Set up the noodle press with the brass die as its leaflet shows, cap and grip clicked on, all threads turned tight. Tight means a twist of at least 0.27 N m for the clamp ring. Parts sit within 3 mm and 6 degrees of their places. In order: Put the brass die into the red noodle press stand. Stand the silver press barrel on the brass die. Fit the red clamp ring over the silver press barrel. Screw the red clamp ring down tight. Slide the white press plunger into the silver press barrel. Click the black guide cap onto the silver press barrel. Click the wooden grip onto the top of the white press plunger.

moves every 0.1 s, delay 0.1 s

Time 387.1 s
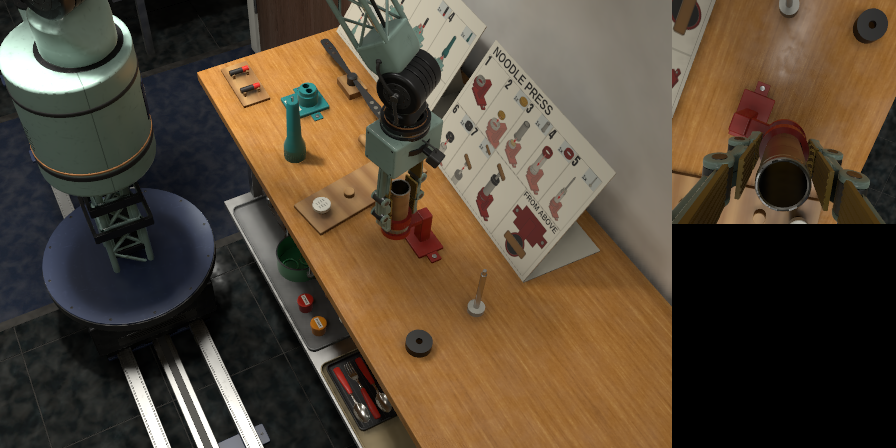C551 R528825524500600500424500435058e460652565

hold
R500502501500517500500
R500502501500534500500
R501502501501540500500
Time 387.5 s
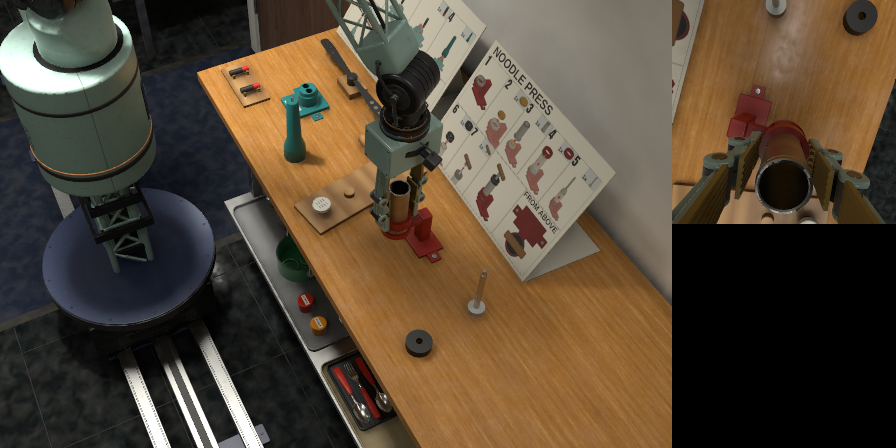C551 R528825525500600500414500449058e460653565

R501502501501540500500
R500502501500540500500
R500502501500540500500
R501502501501540500500
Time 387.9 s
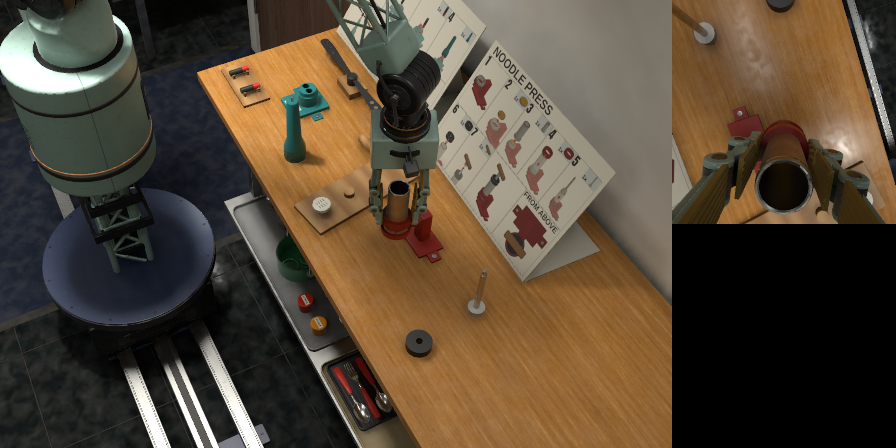C551 R528825525500600499400500507058e460653565

R500502501501540500500
R500502500500540500500
R500502500500541500500
R500502500500540500500
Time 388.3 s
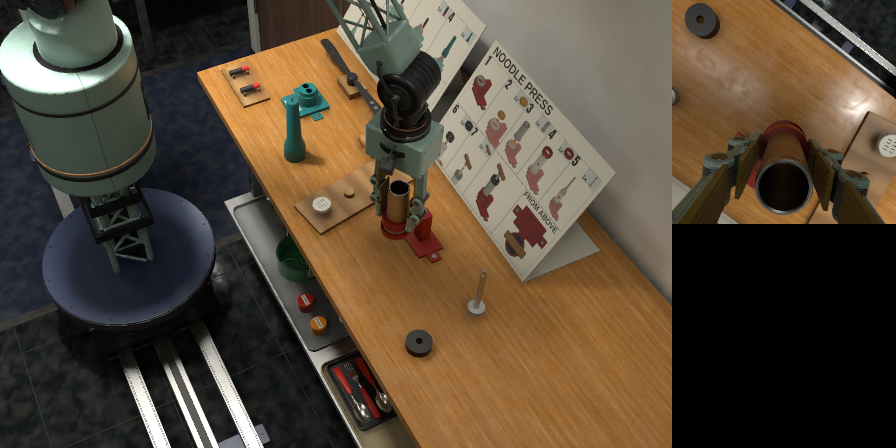C551 R528826525500600500422500563058e460653565

R500502501500540500500
R500502501500540500500
R500502500500540500500
R500502500500541500500
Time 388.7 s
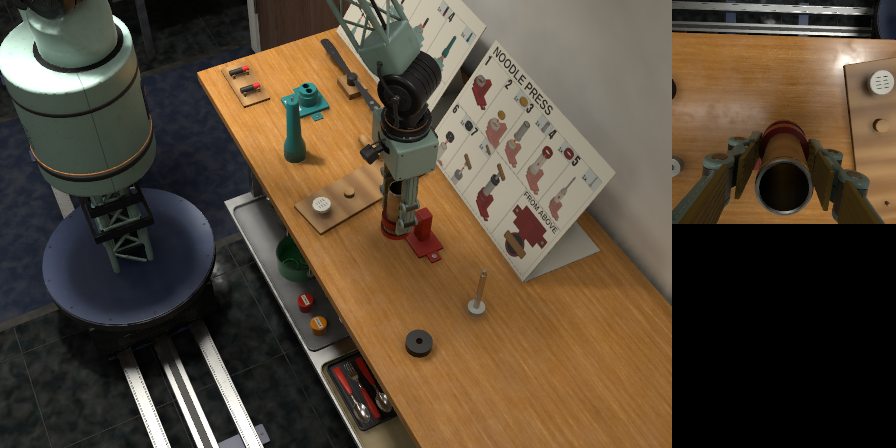C551 R528826524500600500472500596058e461653565

R500502500500540500500
R500502500500540500500
R500502500500540500500
R500501500500540500500
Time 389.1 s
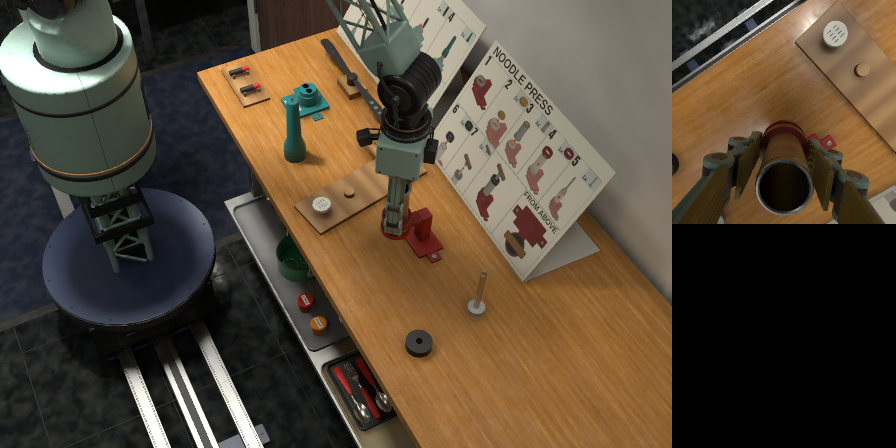C551 R528826524500600500532500595058e461653564

R500501501500540500500
R500501501500540500500
R500501501500540500500
R500501500500540500500
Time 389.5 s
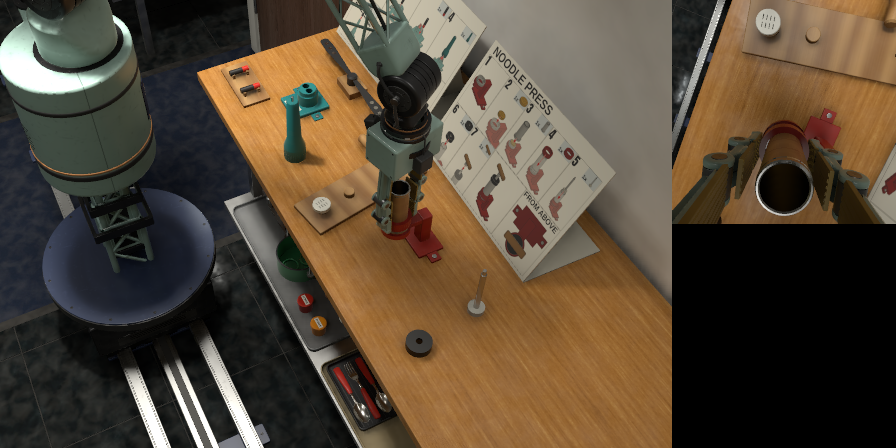C551 R528826524500600500580500559058e461653564

R500501500500540500500
R500501501500541500500
R500501501500541500500
R500501501500540500500
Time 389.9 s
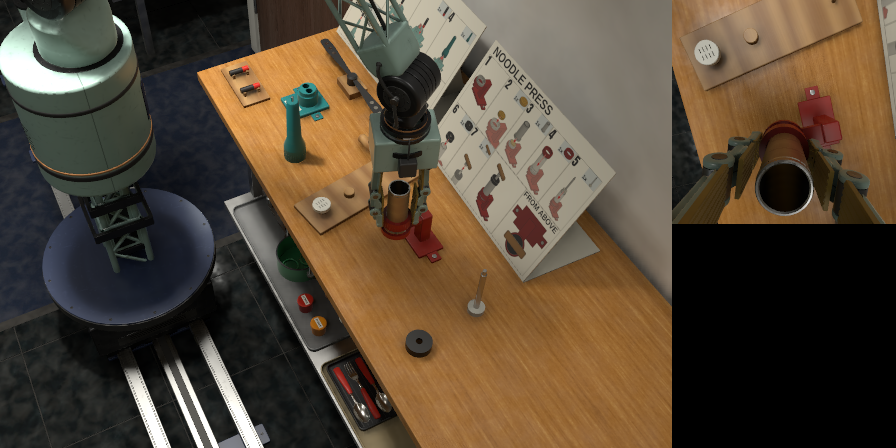C551 R528826524500600500600500503058e460653564

R500501501500540500500
R500501501500540500500
R500501501500540500500
R500501501500540500500
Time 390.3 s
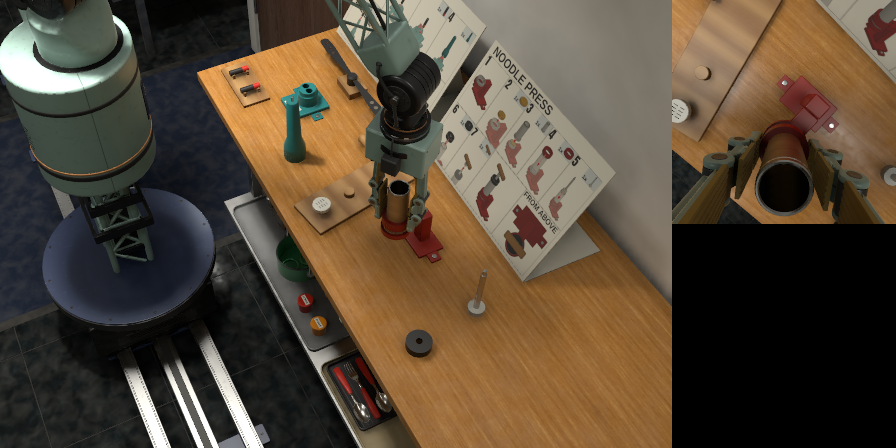C551 R528826524500600500584500445058e461653564

R500501501500540500500
R500501501500540500500
R500501501500540500500
R500501501500540500500
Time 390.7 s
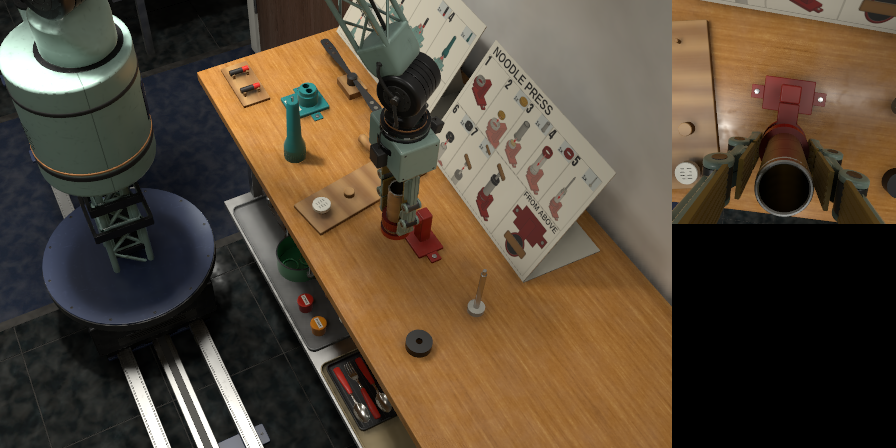C551 R528826524500600500538500407058e461653564

R500501501500540500500
R500501501500541500500
R500501501500535500500
R500501501500520500500
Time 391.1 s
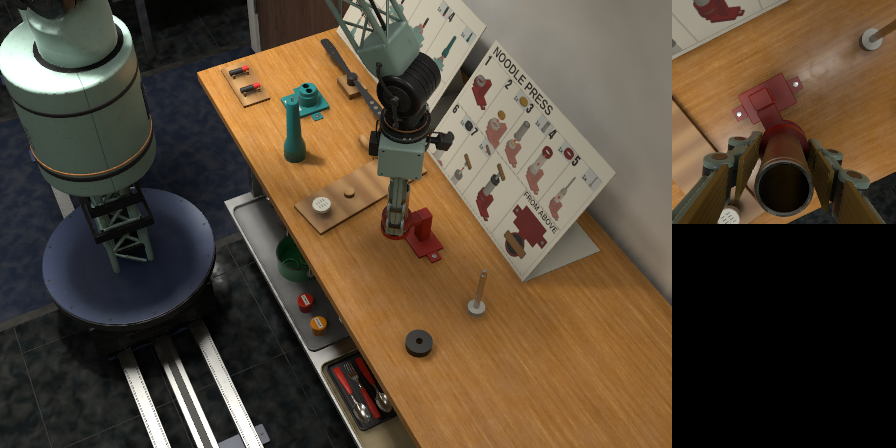C551 R528826524500600500478500402058e461653564

hold
hold
R500501501500500500510
hold
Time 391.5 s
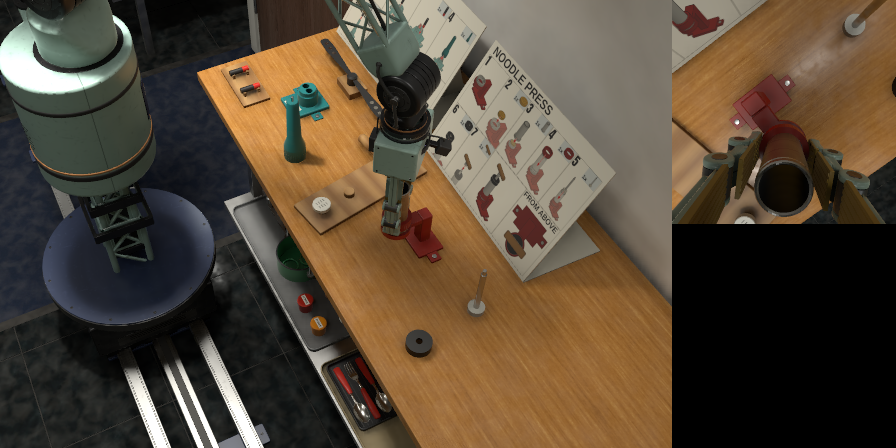C551 R528826524500600500468500405058e461653564

hold
hold
hold
R500500500500488500500
R500500500500472500500
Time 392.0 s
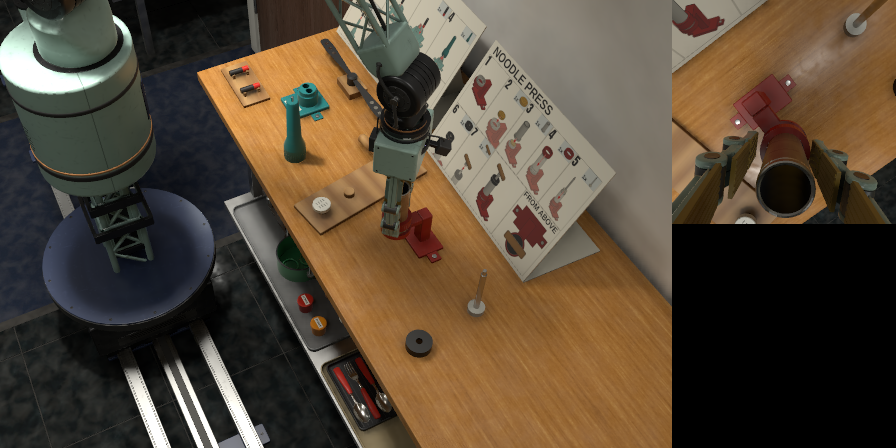C551 R528826525500600500468500405068e461653564

R500500500500463500500
R500499500500460500500
R500499500500460500500
R500500500500460500500
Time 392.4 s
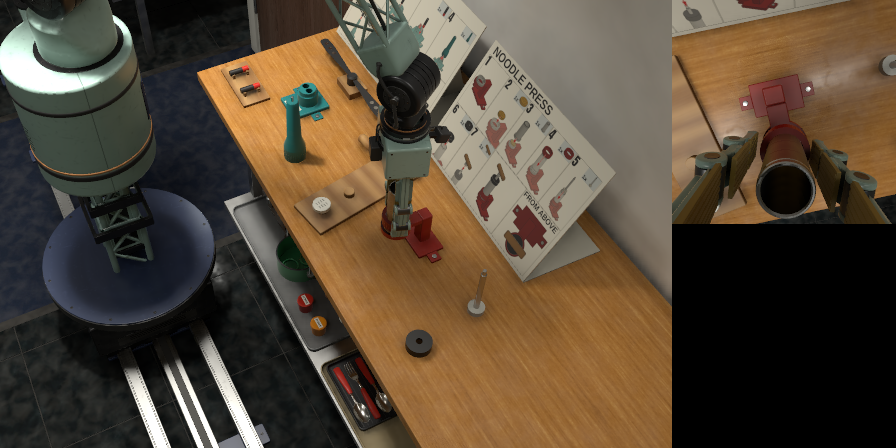C551 R528826525500600500518500402068e461653565

R500500499500461500500
R500500500500461500500
R500500500500461500500
R500500500500460500500
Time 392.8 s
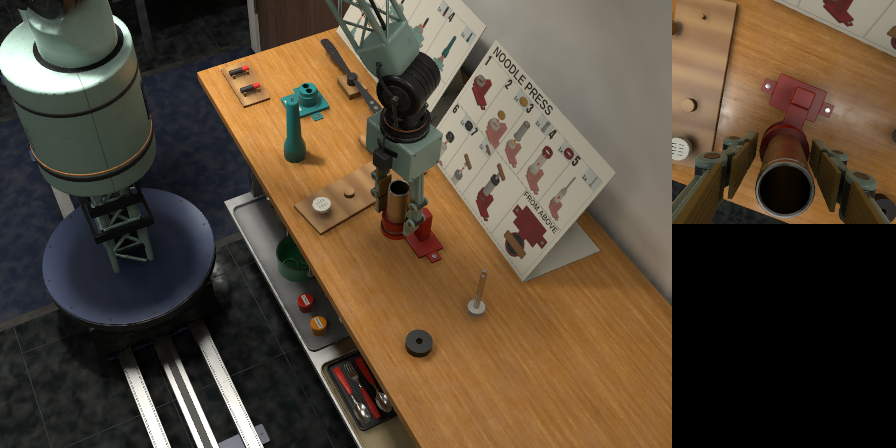C551 R528826525500600500571500430068e461653565

R500500500500460500500
R500499500500461500500
R500500500500461500500
R500500500500461500500
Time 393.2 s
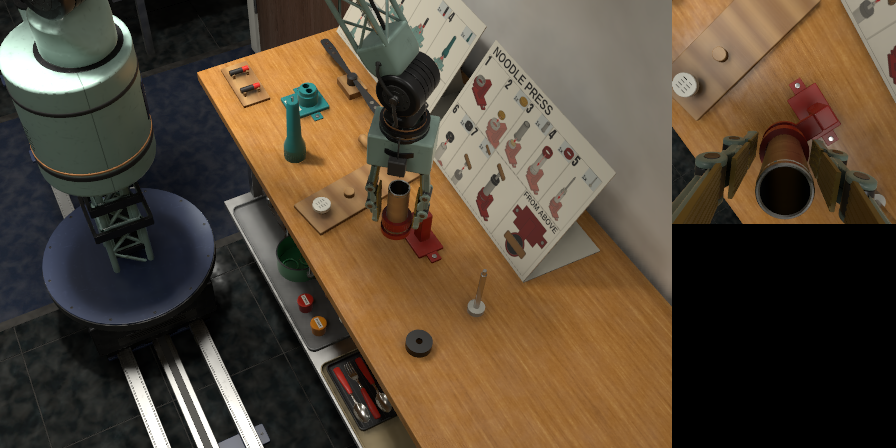C551 R528826525500600500599500483068e460653565

R500500500500461500500
R500499500500460500500
R500500500500461500500
R500500500500461500500
